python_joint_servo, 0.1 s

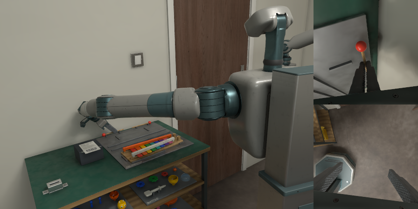R joints -15 128 14 126 119 -66 40, 437 -393 1032, 0 0 -100, 0 -100 0, 128. L joints 82 57 -102 44 -36 65 -108, 736 547 836, 37 -56 -74, 92 30 24, 5. Torso joints 645. Base. Camera -678 619 1421, 93 -23 -30, -26 -96 -6
right.servo_j([-0.267, 2.233, 0.252, 2.193, 2.075, -1.157, 0.693])
right.gripper.move(0.128)
left.servo_j([1.431, 0.993, -1.774, 0.771, -0.621, 1.128, -1.876])
left.gripper.move(0.005)
torso.move(0.645)
base.move(0.000, 0.000, 0.000)

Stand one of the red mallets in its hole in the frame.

right.servo_j([-0.265, 2.232, 0.251, 2.195, 2.074, -1.158, 0.693])
left.servo_j([1.537, 1.071, -1.810, 0.952, -0.711, 1.095, -1.747])
left.gripper.move(0.000)
